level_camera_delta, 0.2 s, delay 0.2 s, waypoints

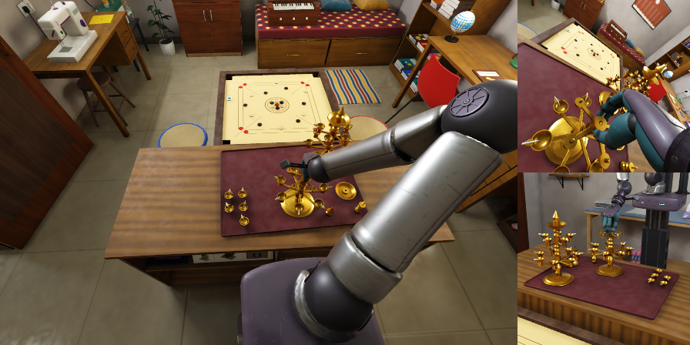R 175 705 495, 0 100 5, 15 -5 99, 21, tips 15 25 124, 23 61 125, 6 61 125, -10 43 56, -22 42 51. Base. Head -6 54. Camera 1717, 0 81 58, 100 0 0

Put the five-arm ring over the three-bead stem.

R500510500500500500486t502520494i499489496m500491496r500500500l501500500 B500500500 E501497
